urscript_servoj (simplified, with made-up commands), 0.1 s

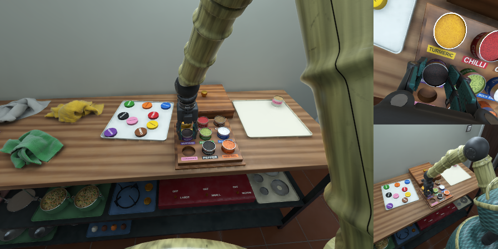R joints 147 -12 18 110 0 -35 16, 658 11 874, 0 0 -100, 9 -100 0, 51. Torso joints 525. Base. Head 1 41. Camera 134 2 1382, 75 2 -66, 2 -100 0
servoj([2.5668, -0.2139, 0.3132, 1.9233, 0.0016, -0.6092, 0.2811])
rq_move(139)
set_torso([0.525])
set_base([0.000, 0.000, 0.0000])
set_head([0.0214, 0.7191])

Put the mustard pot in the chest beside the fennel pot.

rq_move(109)
